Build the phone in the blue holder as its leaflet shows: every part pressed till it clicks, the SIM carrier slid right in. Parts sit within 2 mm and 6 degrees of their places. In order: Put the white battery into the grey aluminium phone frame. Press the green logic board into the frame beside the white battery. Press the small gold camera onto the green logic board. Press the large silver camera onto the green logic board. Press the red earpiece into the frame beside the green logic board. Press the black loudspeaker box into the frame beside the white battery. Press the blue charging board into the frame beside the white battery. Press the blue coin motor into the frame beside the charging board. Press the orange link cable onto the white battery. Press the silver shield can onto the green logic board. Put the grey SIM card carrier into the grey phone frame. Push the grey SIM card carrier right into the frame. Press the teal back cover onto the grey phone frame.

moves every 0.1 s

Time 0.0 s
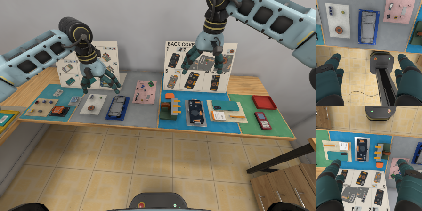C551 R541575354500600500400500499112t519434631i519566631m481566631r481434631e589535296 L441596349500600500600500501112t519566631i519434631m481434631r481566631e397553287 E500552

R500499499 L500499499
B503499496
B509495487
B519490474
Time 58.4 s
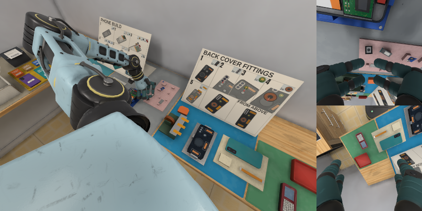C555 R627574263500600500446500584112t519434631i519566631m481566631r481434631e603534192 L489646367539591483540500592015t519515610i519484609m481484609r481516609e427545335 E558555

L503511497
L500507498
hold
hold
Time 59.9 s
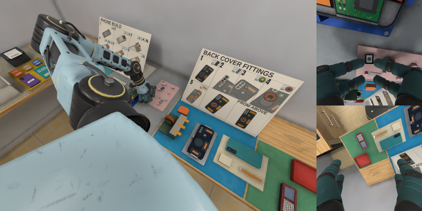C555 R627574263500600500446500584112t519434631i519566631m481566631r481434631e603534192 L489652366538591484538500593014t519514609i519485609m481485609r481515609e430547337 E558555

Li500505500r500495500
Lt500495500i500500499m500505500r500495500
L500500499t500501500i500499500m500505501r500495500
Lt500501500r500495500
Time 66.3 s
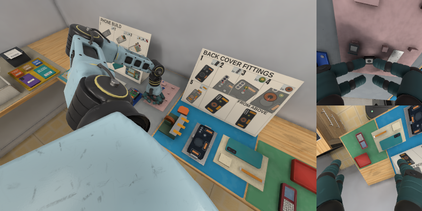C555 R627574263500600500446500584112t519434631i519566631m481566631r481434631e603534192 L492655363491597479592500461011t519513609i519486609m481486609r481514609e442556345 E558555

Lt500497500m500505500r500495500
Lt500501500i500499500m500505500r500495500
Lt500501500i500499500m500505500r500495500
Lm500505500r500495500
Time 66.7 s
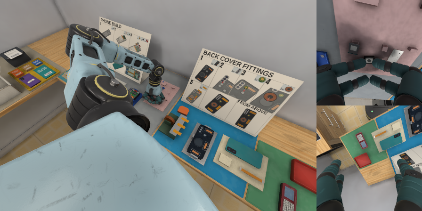C555 R627574263500600500446500584112t519434631i519566631m481566631r481434631e603534192 L492655363492598479592500461009t519513609i519487609m481492609r481508609e442556345 E558555

Lt500499500i500501500m500500499r500500499
Lt500497499i500504498m500502498r500498498
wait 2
Li500504498r500498499
Lm500502499
L500497499t500497498m500503498
L500492499
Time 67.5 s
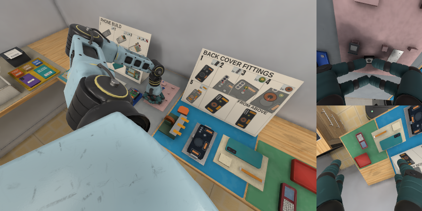C555 R627574263500600500446500584112t519434631i519566631m481566631r481434631e603534192 L492655363492598479592500461008t519512609i519488609m481493608r481507608e442556345 E558555

L499483499m500502499
L497474499500498500500t500498499i500503498m500501499r500499499
L490464497500492500500
L481460496500484500500
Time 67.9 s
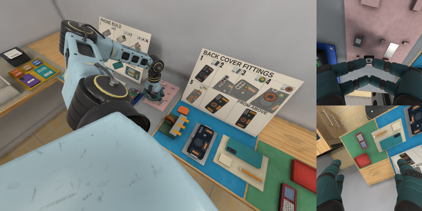C555 R627574263500600500446500584112t519434631i519566631m481566631r481434631e603534192 L491647363492598479593500464008t519511609i519487609m481494608r481507608e439552343 E558555

L469467494500474500500
L460480493499466500500i500504498
L454491492499462501500m500502499r500498499
L453497492499460501500i500505497e476476474
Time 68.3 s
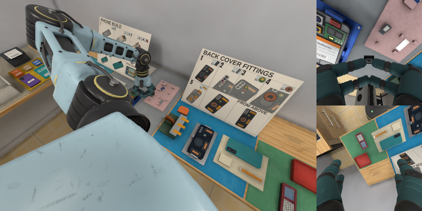C555 R627574263500600500446500584112t519434631i519566631m481566631r481434631e603534192 L479639361500598478600500500008t519511609i519488609m481493608r481507608e429541335 E558555

L453499491500460500500i500503498m500501500r500499500
L453499491500460500500i500504498m500501499r500499499
L453499491500460500500m500502499r500498499
L454500491500461500500i500505497
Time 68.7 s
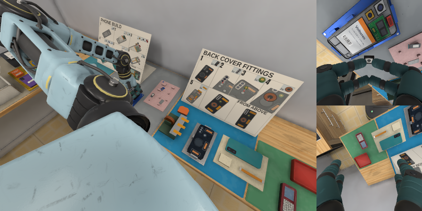C555 R627574263500600500446500584112t519434631i519566631m481566631r481434631e603534192 L465639359510597480591500542008t519512609i519488609m481493608r481507608e421533325 E558555

L457503491500464500500t500497498m500503498r500497498
L461508492500468500500e490496482
L470515494500475500500
L480521496500483501500
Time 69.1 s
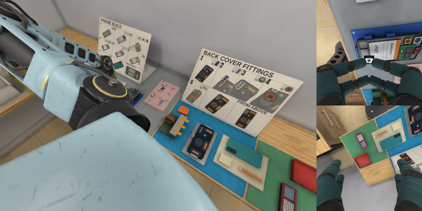C555 R627574263500600500446500584112t519434631i519566631m481566631r481434631e603534192 L449641356519597486561499579008t519512609i519488609m481494608r481506608e418530318 E558555

L489519498500491501500t500498499m500502499r500498499
L496515498t500497499
hold
Lt500498499i500503498m500501500r500499500
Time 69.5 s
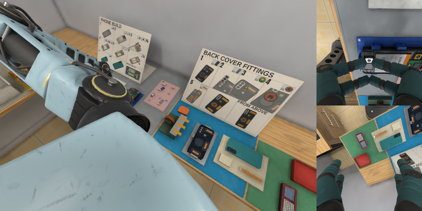C555 R627574263500600500446500584112t519434631i519566631m481566631r481434631e603534192 L446647356519597488555500584008t519512610i519488609m481494608r481507608e418532320 E558555

Lm500501499
Lr500499499
hold
L500500499
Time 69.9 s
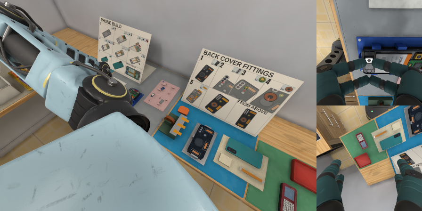C555 R627574263500600500446500584112t519434631i519566631m481566631r481434631e603534192 L446647356519597488555500584008t519512610i519488609m481493608r481507608e418532320 E558555

L500503499
L500506499
L500507499
L500506499
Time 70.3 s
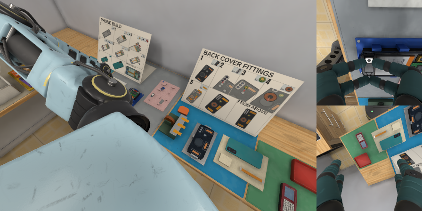C555 R627574263500600500446500584112t519434631i519566631m481566631r481434631e603534192 L446650356519597488555500584008t519512610i519488609m481493608r481507608e418533321 E558555

L500506499
L500507498
L500508498
L501509498
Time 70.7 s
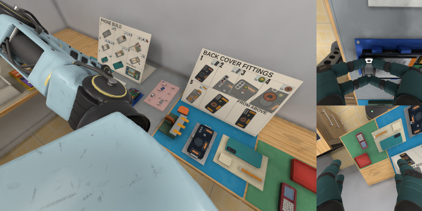C555 R627574264500600500446500584112t519434631i519566631m481566631r481434631e603534193 L446651356518598489555500584008t519511608i519487608m481493608r481507608e419534323 E558555

L501510498i500504499
L501511498t500498500m500502499r500498499
Lm500502498
L501509498t500497500i500505499m500503498r500497498
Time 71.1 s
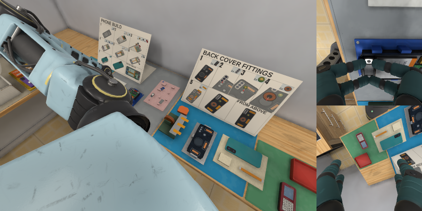C555 R627574264500600500446500584112t519434631i519566631m481566631r481434631e603534194 L446651357517598490555499584008t519511607i519487607m481494608r481507608e419534324 E558555

L500505498i500505500
L499501499
L499498499
L499497499
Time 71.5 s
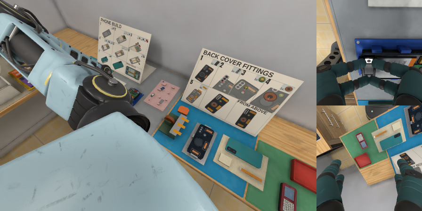C555 R627574263500600500446500584112t519434631i519566631m481566631r481434631e603534193 L446651356518598488555500583008t519511608i519487608m481494608r481506608e419534323 E558555

hold
hold
Lt500498499i500504498m500501499r500499499
hold
hold
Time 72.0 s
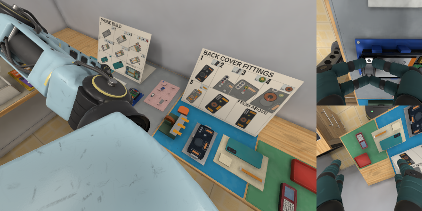C555 R627574263500600500446500584112t519434631i519566631m481566631r481434631e603534192 L446650356519598488555500583008t519512609i519488609m481493608r481507608e419534322 E558555

Lt500499499i500502499m500501500r500499500
Lt500500499i500499500m500501500r500499500
Lt500502500i500498500m500498500r500502500
Lt500504500i500496500m500496500r500504500
Lt500503501i500497500m500494500r500506500
Li500499500m500494500
Lm500496500r500504500
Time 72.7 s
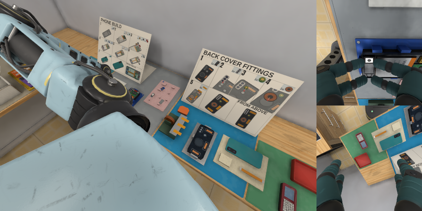C555 R627574263500600500446500584112t519434631i519566631m481566631r481434631e603534192 L446650356519597488555500584013t519514609i519485609m481488609r481512609e419534322 E558555

Li500501500
L500497499
L500492499
L503484500500498500500t500503500i500498500m500497500r500503500
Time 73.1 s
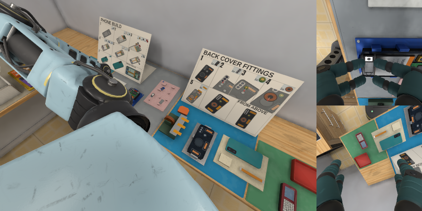C555 R627574263500600500446500584112t519434631i519566631m481566631r481434631e603534192 L447649356519597488555500584013t519515609i519485609m481486609r481514608e419533321 E558555

L507475503500495500500
L516472508500490499500e499489492
L529475517500482499500e503494501
L541483523499476498500
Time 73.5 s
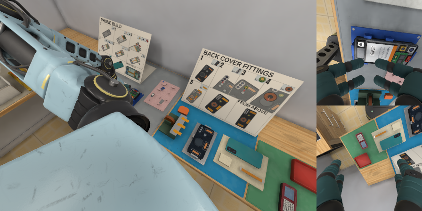C555 R627574263500600500446500584112t519434631i519566631m481566631r481434631e603534193 L454640360521597491542500591018t519517609i519483609m481484609r481516609e419529319 E558555

L548491528499471498500
L552496530499470498500
L553498530500469498500
L553499529501468498500
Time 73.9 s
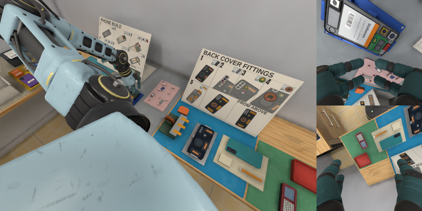C555 R627574263500600500446500584112t519434631i519566631m481566631r481434631e603534192 L470639370524597497511501599018t519517609i519483609m481483609r481517609e424531328 E558555

L552499529501468498500e518516524
L553499529501468498500e519520524
L553499530501468497500
L553500530502468498500
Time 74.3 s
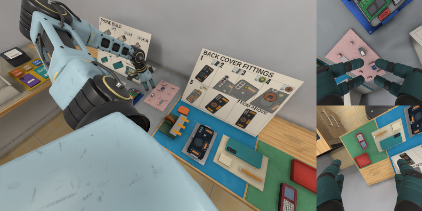C555 R627574263500600500446500584112t519434631i519566631m481566631r481434631e603534192 L491639382525596508467501594018t519517609i519483609m481483609r481517609e431537336 E558555

L553502530502468498500
L550507528502470498500
L545515526502473498500
L534522519502479499500
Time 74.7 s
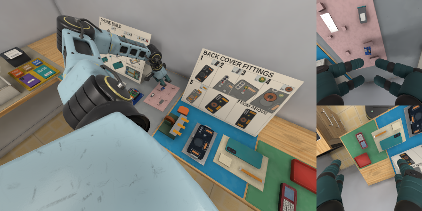C555 R627574263500600500446500584112t519434631i519566631m481566631r481434631e603534192 L508642393522596517437501577018t519517609i519483609m481483609r481517609e439550344 E558555

L521527512502487499500
L510525505502493500500
L503519501
L500511499
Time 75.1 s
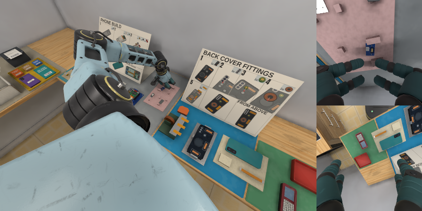C555 R627574263500600500446500584112t519434631i519566631m481566631r481434631e603534192 L512651395521596520430500571018t519517609i519483609m481483609r481517609e445560346 E558555

L499505499
hold
hold
hold
L499503499
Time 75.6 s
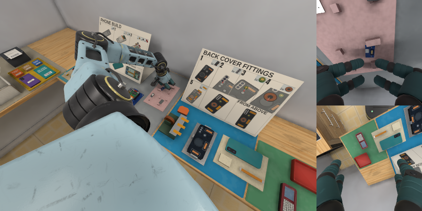C555 R627574263500600500446500584112t519434631i519566631m481566631r481434631e603534192 L512652395521596521430500571018t519517609i519483609m481483609r481517609e445561346 E558555

L499507500
L499509500
L499508500
L499506498
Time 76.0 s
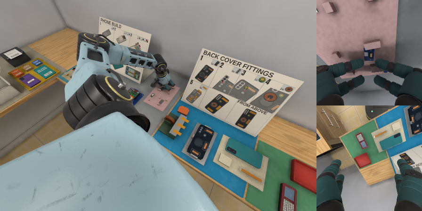C555 R627574263500600500446500584112t519434631i519566631m481566631r481434631e603534192 L512655396521596521430500571018t519517609i519483609m481483609r481517609e446562346 E558555

L499504498t500495500i500505500m500505500r500496500
hold
Lt500495500r500496500
Lt500495500i500505500m500505500r500496500
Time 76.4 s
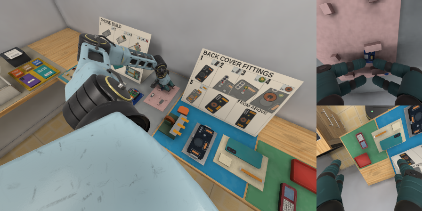C555 R627574263500600500446500584112t519434631i519566631m481566631r481434631e603534192 L512656396521596521430500571009t519513609i519487609m481488609r481513609e447563346 E558555

Lt500495500i500505500m500505500r500496500
Lt500500501i500500501r500496500
Lt500501500m500505501r500496501
Li500500499m500504500r500496500
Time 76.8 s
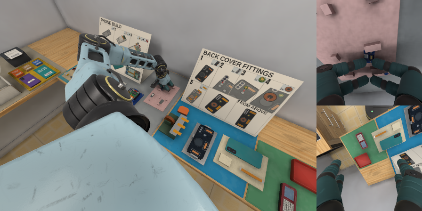C555 R627574263500600500446500584112t519434631i519566631m481566631r481434631e603534192 L512655396520596521430500571008t519512610i519488609m481492609r481509609e447563347 E558555

Lr500495500
L500501500t500498499i500502499m500501499r500499499
Lt500497498i500505498m500503497r500497497
hold
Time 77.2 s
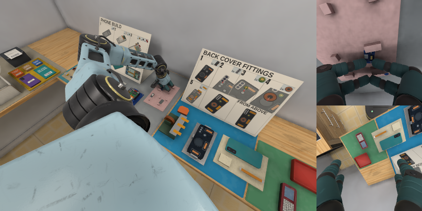C555 R627574263500600500446500584112t519434631i519566631m481566631r481434631e603534192 L512656396520596521430500571008t519512609i519488609m481494609r481507609e447563347 E558555

hold
hold
L500500499
L500497499
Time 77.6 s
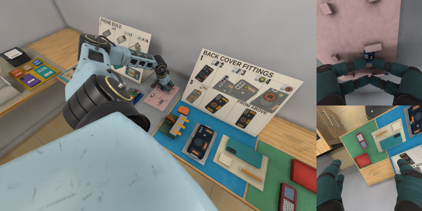C555 R627574263500600500446500584112t519434631i519566631m481566631r481434631e603534192 L512656396520596521430500571008t519512609i519488609m481494608r481507608e447563346 E558555

L499492499
L499483499t500497499i500504498r500499499
L497474497500501499500t500498499i500503498m500501499
L490465491500506499500
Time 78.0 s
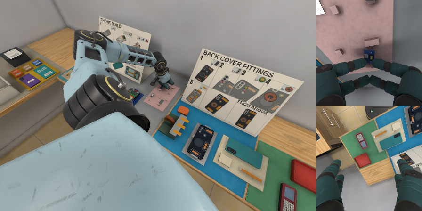C555 R627574263500600500446500584112t519434631i519566631m481566631r481434631e603534192 L511651395521596521430500571008t519512609i519488610m481494608r481507608e445560346 E558555

L481460485500513500500r500499499
L468467476500521500500t500498499
L458478468499528500500
L451489463499532500500i500504497m500502499r500498499e476457479
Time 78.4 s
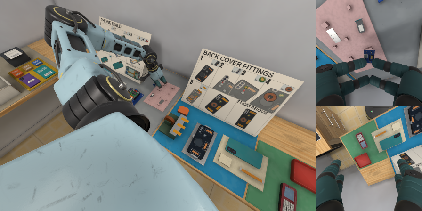C555 R627574263500600500446500584112t519434631i519566631m481566631r481434631e603534192 L500639387526596515452500588008t519512609i519488610m481494608r481507608e437544342 E558555

L449495462499533500500t500497499e477467477
L448498462500533500500t500497498i500505496m500503498r500497498
L449499462499534500500i500505497
L449499461499534500500
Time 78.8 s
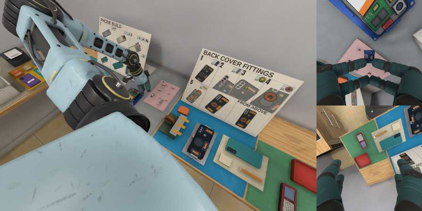C555 R627574263500600500446500584112t519434631i519566631m481566631r481434631e603534192 L482638373529596503490499600008t519512609i519488609m481494608r481507608e429533333 E558555

L449500461499534500500
L449500461500534500500
L449501461500534500500
L453505464499532500500e482499476
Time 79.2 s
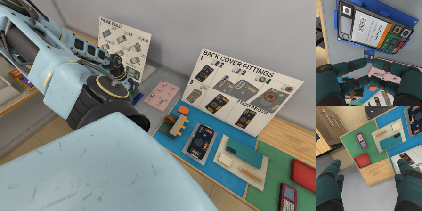C555 R627574263500600500446500584112t519434631i519566631m481566631r481434631e603534192 L464639360528596492531499595008t519512609i519488609m481494608r481507608e421529323 E558555

L458509468499528501500e486503482
L468516476499521501500
L478520483499515501500
L488519490
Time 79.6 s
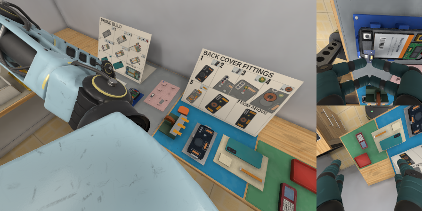C555 R627574263500600500446500584112t519434631i519566631m481566631r481434631e603534192 L454645352525596484554500584008t519512609i519488609m481494608r481507608e418531319 E558555

L495514495t500498499i500504497m500501499r500499499
L499508498
hold
Li500503498
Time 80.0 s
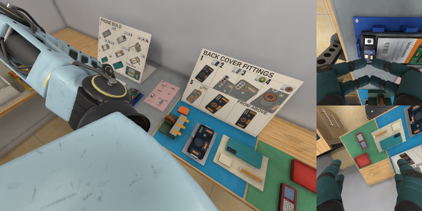C555 R627574263500600500446500584112t519434631i519566631m481566631r481434631e603534192 L453648351524596484555500584008t519512609i519488609m481494608r481507608e418533321 E558555

hold
L499499499
hold
L499502498
L499505498
L500506499
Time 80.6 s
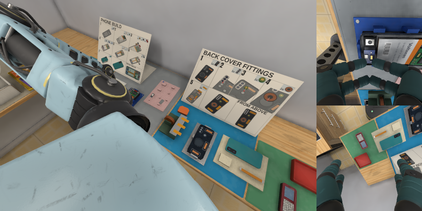C555 R627574263500600500446500584112t519434631i519566631m481566631r481434631e603534192 L453648351524596484555500584008t519512609i519488609m481494608r481507608e418533321 E558555

L500504499
L500502499
L500501498
Lt500499500i500501500m500501500r500499500
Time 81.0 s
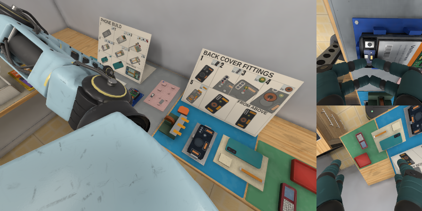C555 R627574263500600500446500584112t519434631i519566631m481566631r481434631e603534192 L453650351524596484555500584008t519512609i519488609m481494608r481507608e418534322 E558555

Lt500501500i500499500m500499500r500501500
Lt500504500i500496500m500496500r500504500
hold
Lt500502500i500498500m500493500r500505500
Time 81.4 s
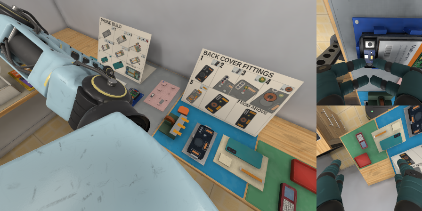C555 R627574263500600500446500584112t519434631i519566631m481566631r481434631e603534192 L453650351524596484555500584011t519514609i519486609m481492608r481509608e419534322 E558555

hold
hold
hold
L500498499
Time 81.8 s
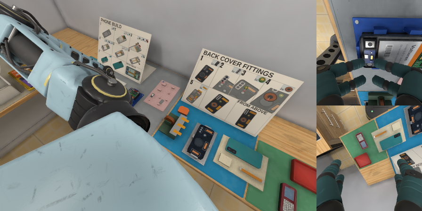C555 R627574263500600500446500584112t519434631i519566631m481566631r481434631e603534192 L453650351524596484555500584013t519514609i519485609m481486609r481513608e419534322 E558555

L500496499
L500496499501500501500
L500497498502500502500t500495500i500505500m500504501r500496501
L501499498503500503500t500498499i500503498m500502499r500498499
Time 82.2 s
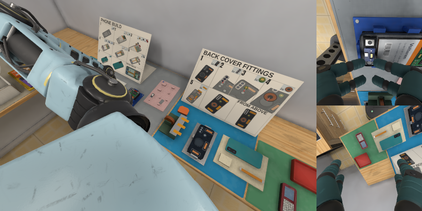C555 R627574263500600500446500584112t519434631i519566631m481566631r481434631e603534192 L453649351523596485555500584010t519513609i519487609m481487609r481512609e419533322 E558555

L501500498503501504500t500496500i500505500m500504501r500497501
Lt500498499i500502499m500502499r500498499
L500500499502500502500t500498500i500502500m500502500r500498500
Lt500498499i500502499m500502499r500498499
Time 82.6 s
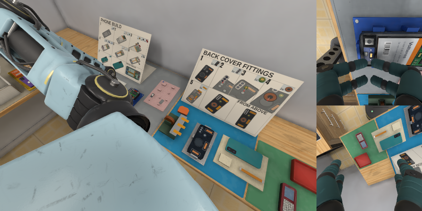C555 R627574263500600500446500584112t519434631i519566631m481566631r481434631e603534192 L453649351519597487555500584004t519510609i519490609m481490609r481510608e420531323 E558555

Lt500500501i500500501m500500501r500500501
Li500500501m500500501r500500501
Lt500500501i500500501
hold
L500500499
L500501499
L500502499
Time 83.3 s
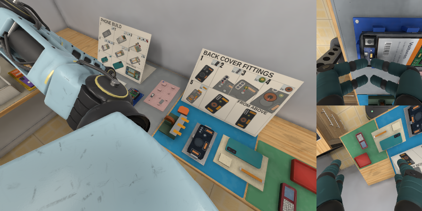C555 R627574263500600500446500584112t519434631i519566631m481566631r481434631e603534192 L453649351519597488555500584003t519509610i519490609m481490609r481510609e420531323 E558555

L500504499
L500506498
L500507498t500501500
L500508498
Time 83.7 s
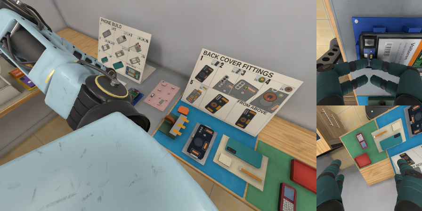C555 R627574263500600500446500584112t519434631i519566631m481566631r481434631e603534193 L454651351519597488555499584002t519509608i519491608m481490609r481510609e421532324 E558555

L500509498
L501510498499500500500t500501502
L501510498i500499503
L501511498i500500502m500502499r500498499
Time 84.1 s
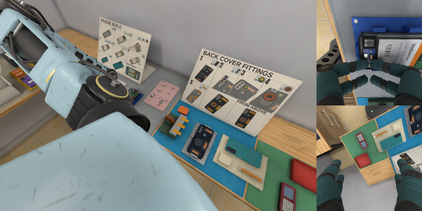C555 R627574264500600500446500584112t519434631i519566631m481566631r481434631e603534193 L453652352518598489555499584001t519509606i519491606m481490609r481510609e421532326 E558555

Lt500500502i500502501m500505497r500496497
L500509498
L499504498
L498499498
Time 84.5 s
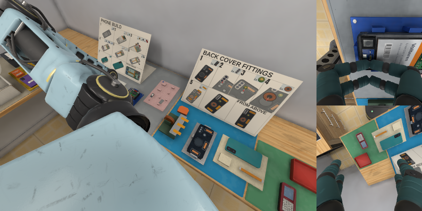C555 R627574264500600500446500584112t519434631i519566631m481566631r481434631e603534193 L454652352517598489555500583000t518507604i519493605m481493608r481507607e421532326 E558555

L498494498
L498490498m500501499
L499491498t500500501
Lt500501502i500497502m500497502r500503502
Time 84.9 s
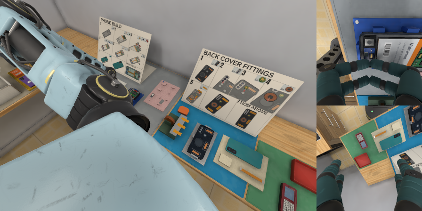C555 R627574263500600500446500584112t519434631i519566631m481566631r481434631e603534192 L453649351519597488555500584000t519509607i519493607m481493607r481507607e421531323 E558555

hold
hold
Li500499501r500501501
Lm500499500
hold
